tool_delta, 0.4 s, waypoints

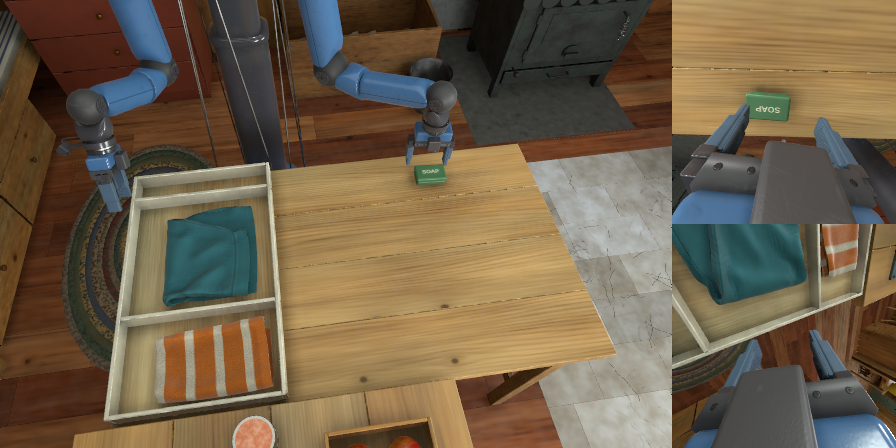R -522 875 617, 7 88 -46, 13 -47 -87, 70. L 256 985 833, 0 100 -4, -100 0 2, 94. Base. Camera 1107, 0 85 53, 100 0 0

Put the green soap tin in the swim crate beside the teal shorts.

R500500500500500500500 L471471548500495489500 B500500500
